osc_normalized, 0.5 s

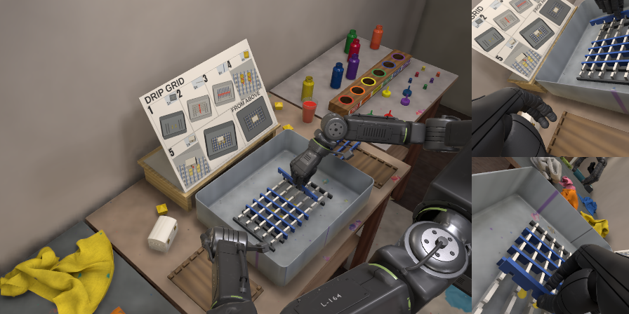R 496 -75 78, 6 3 -100, 12 99 3, 0, tips 13 32 105, 13 47 106, 5 37 56, -8 34 50, -18 33 45. L 450 294 162, 0 0 -100, -87 49 0, 44, tips 12 -11 104, 20 -67 105, 5 -68 105, -8 -34 55, -18 -33 50. Base. Camera 14 691 1060, 50 -51 -70, -71 -70 0

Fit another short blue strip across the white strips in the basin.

[-0.001, 0.035, -0.086, -0.002, 0.003, 0.081, 1.00, 0.000, 0.000, 0.000, 0.000, 0.000, 0.000, 0.000, 0.000, 0.000, 0.000, 0.000, 0.000, 0.000, 0.000, 0.000, 0.000, 0.000, 0.000, 0.000, 0.000, 0.000, -0.09, 0.000, 0.000, 0.000, 0.000, 0.000, 0.000, 0.000, 0.000, 0.000, 0.000, 0.000, 0.000, 0.000, 0.000, 0.000, 0.000, 0.000, 0.000]
